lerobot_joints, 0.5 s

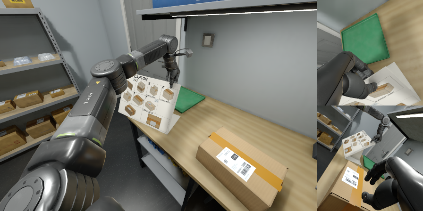R joints 50 72 -38 117 126 -51 -46, 403 -182 227, 15 48 -86, 25 83 50, 23, tips 15 28 124, 23 65 125, 6 65 125, -10 40 66, -22 39 60. L joints 109 41 -96 50 92 -85 15, 606 390 249, -34 -3 -94, -93 -11 34, 0, tips 15 -37 125, 21 -51 125, 4 -52 125, -13 -53 122, -28 -54 110. Torso joints 279. Base. Head 39 34. Camera 87 56 564, 61 52 -59, 63 -78 -3
{"right_j1.pos": 49.6, "right_j2.pos": 72.1, "right_j3.pos": -38.0, "right_j4.pos": 116.7, "right_j5.pos": 126.5, "right_j6.pos": -50.5, "right_j7.pos": -46.2, "right_grip.pos": 23, "right_thumb_x.pos": 14.8, "right_thumb_y.pos": 27.9, "right_thumb_z.pos": 123.9, "right_index_x.pos": 23.5, "right_index_y.pos": 65.5, "right_index_z.pos": 125.2, "right_middle_x.pos": 6.1, "right_middle_y.pos": 65.4, "right_middle_z.pos": 125.4, "right_ring_x.pos": -10.2, "right_ring_y.pos": 40.1, "right_ring_z.pos": 65.8, "right_little_x.pos": -21.8, "right_little_y.pos": 38.6, "right_little_z.pos": 59.6, "left_j1.pos": 109.0, "left_j2.pos": 41.2, "left_j3.pos": -96.1, "left_j4.pos": 49.5, "left_j5.pos": 91.6, "left_j6.pos": -84.8, "left_j7.pos": 14.6, "left_grip.pos": 0, "left_thumb_x.pos": 14.9, "left_thumb_y.pos": -36.8, "left_thumb_z.pos": 124.7, "left_index_x.pos": 20.9, "left_index_y.pos": -51.2, "left_index_z.pos": 125.2, "left_middle_x.pos": 3.7, "left_middle_y.pos": -52.0, "left_middle_z.pos": 125.3, "left_ring_x.pos": -12.5, "left_ring_y.pos": -52.7, "left_ring_z.pos": 121.7, "left_little_x.pos": -28.2, "left_little_y.pos": -53.7, "left_little_z.pos": 109.9, "t1.pos": 278.9, "forward.pos": 0.0, "left.pos": 0.0, "turn_left.pos": 0.0, "pan.pos": 39.1, "tilt.pos": 34.1}

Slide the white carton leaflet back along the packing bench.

{"right_j1.pos": 49.6, "right_j2.pos": 72.1, "right_j3.pos": -38.0, "right_j4.pos": 116.8, "right_j5.pos": 126.5, "right_j6.pos": -50.5, "right_j7.pos": -46.2, "right_grip.pos": 24, "right_thumb_x.pos": 15.1, "right_thumb_y.pos": 27.3, "right_thumb_z.pos": 123.9, "right_index_x.pos": 23.5, "right_index_y.pos": 65.4, "right_index_z.pos": 125.3, "right_middle_x.pos": 6.2, "right_middle_y.pos": 65.5, "right_middle_z.pos": 125.0, "right_ring_x.pos": -10.2, "right_ring_y.pos": 40.0, "right_ring_z.pos": 65.8, "right_little_x.pos": -21.3, "right_little_y.pos": 39.1, "right_little_z.pos": 59.2, "left_j1.pos": 109.1, "left_j2.pos": 41.2, "left_j3.pos": -96.1, "left_j4.pos": 49.6, "left_j5.pos": 91.6, "left_j6.pos": -84.8, "left_j7.pos": 14.7, "left_grip.pos": 0, "left_thumb_x.pos": 20.5, "left_thumb_y.pos": -78.8, "left_thumb_z.pos": 102.3, "left_index_x.pos": 18.9, "left_index_y.pos": -31.2, "left_index_z.pos": 115.2, "left_middle_x.pos": 4.7, "left_middle_y.pos": -44.0, "left_middle_z.pos": 119.3, "left_ring_x.pos": -11.5, "left_ring_y.pos": -47.7, "left_ring_z.pos": 119.7, "left_little_x.pos": -26.7, "left_little_y.pos": -48.2, "left_little_z.pos": 108.5, "t1.pos": 278.9, "forward.pos": 0.0, "left.pos": -0.1, "turn_left.pos": 0.0, "pan.pos": 38.9, "tilt.pos": 34.1}
